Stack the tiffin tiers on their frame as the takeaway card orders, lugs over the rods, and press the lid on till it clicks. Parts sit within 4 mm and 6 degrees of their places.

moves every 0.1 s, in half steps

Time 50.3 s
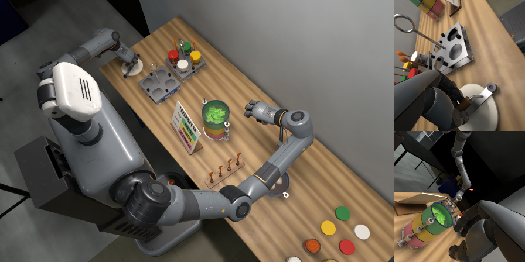C566 R533758383482592535418466547027t516525624i525568624m506568624r486568621e507731294 L379809497488594533412474540011t517468623i525442624m506440624r486443621e338722417

Lt503471489i499516494m500508497r500504499
hold
L503496499i499516494
L503484499t503474489r500504498
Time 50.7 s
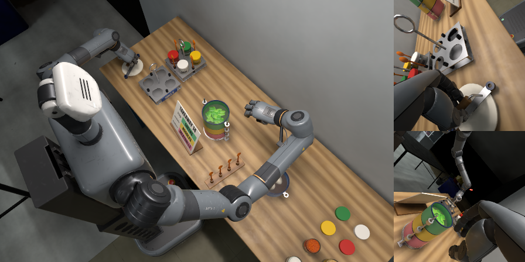C566 R533758383482592535418466547027t516525624i525568624m506568624r486568621e507731294 L380808496488594533412474540009t517466623i524442625m506440625r487443621e338722417

L500464500i499517493m500508496
L501440498500502500500
L503418497500506500500
L506400494500510500500
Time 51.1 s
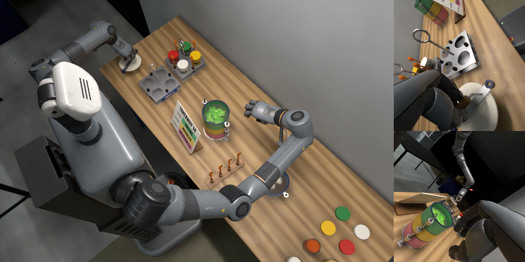C566 R533758383482592535418466547027t516525624i525568624m506568624r486568621e507731294 L380794496489594533413474543008t517466623i524442625m506440624r487444620e334717416

L508394490500516500500e473452499
L513392485500522500500e476450503
L517394480497530501500r500501500
L523400476497534501500
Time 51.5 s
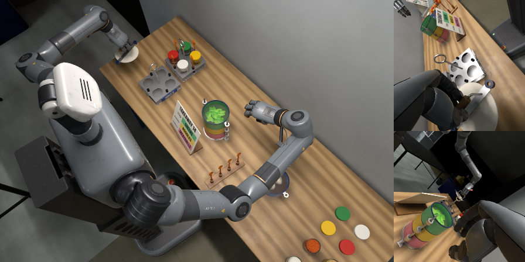C566 R533758383482592535418466546027t516525624i525568624m506568624r486568621e507731294 L383772492494594534423474558008t517466623i524442625m506440625r487444620e329707416

L528406472500536500500
L535414463500538500500
L544420456498538499500
L551434448498538499500e503478511
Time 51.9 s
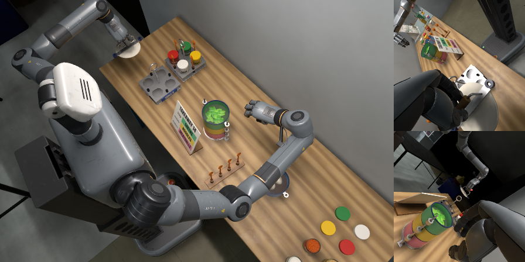C566 R533758383482592535418466546027t516525624i525568624m506568624r486568621e507731294 L391756486503594535439474575008t517466623i524442625m506440625r487444620e328702417

L559446442500538500500e504482512
L565462437500538500500e508486515
L570476435498538499500e511490518
L572488431498538499500e517488525
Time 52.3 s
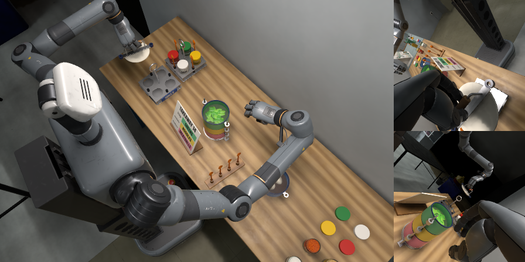C566 R533758383482592535418466547027t516525624i525568624m506568624r486568621e507731294 L406747470513594532466474590008t517466623i524442625m506440625r487444620e329699420

L572494431498536499500e520486528
L573496432500536500500e527482534
L573494432500538500500
L573494434498538499500
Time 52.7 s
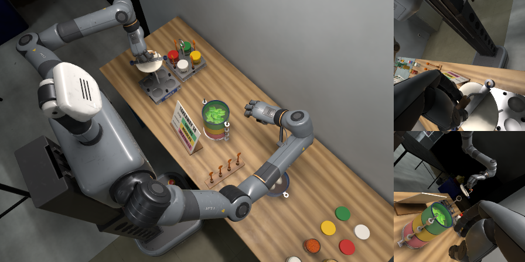C566 R533758383482592535418466547027t516525624i525568624m506568624r486568621e507731294 L422746456521594527492474596008t517466623i524442625m506440625r487444620e334695427

L575494434498538499500
L578492436499538497500e557450551
L575492439499536497500
L569492445501532498500
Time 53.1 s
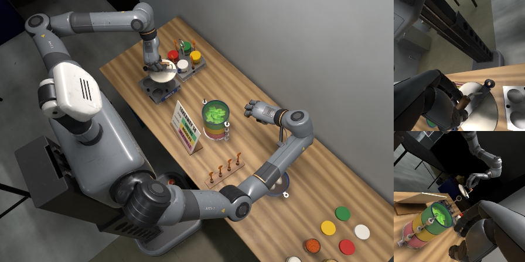C566 R533758383482592535418466547027t516525624i525568624m506568624r486568621e507731294 L439745442527594520518474595008t517466623i524442625m506440625r487444620e346684438

L558492454501528498500e562466535
L559492456499528497500e558542536
L569490451499532497500e572592537
L577490446499536497500t503476491m500509496r500503499e592586535
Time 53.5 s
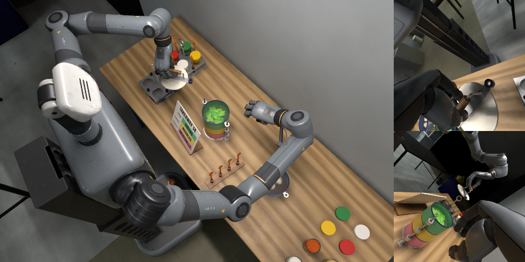C566 R533758383482592535418466547027t516525624i525568624m506568624r486568621e507731294 L452743432532594513539474589008t517466623i524442625m506440625r487444620e360689445

L583490441501538498500e606566529
L585490440500538500500
L585488440500536500500
L585492440501534498500
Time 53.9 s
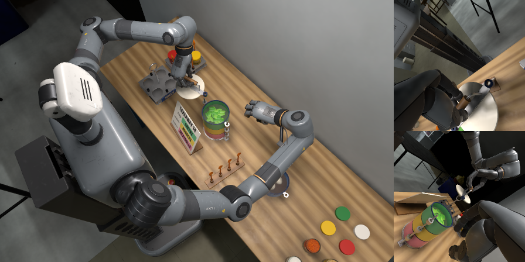C566 R533759383482592535418466547027t516525624i525568624m506568624r486568621e507731294 L470742419533594504562475575008t517466623i524442625m506440625r487444620e384703450

L585498440501532498500
L583508441499528497500e611516484
L580518442499520497500e597508480
L566530454501512498500
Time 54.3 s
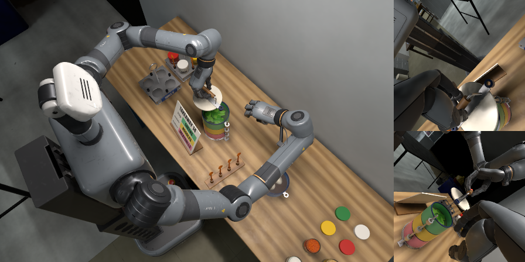C566 R533758383482592535418466547027t516525624i525568624m506568624r486568621e507731294 L488745407534594498574475562008t517466623i524442625m506440625r487444620e408707447

L545538467501506498500
L525540481499504497500
L508532494
L500520500
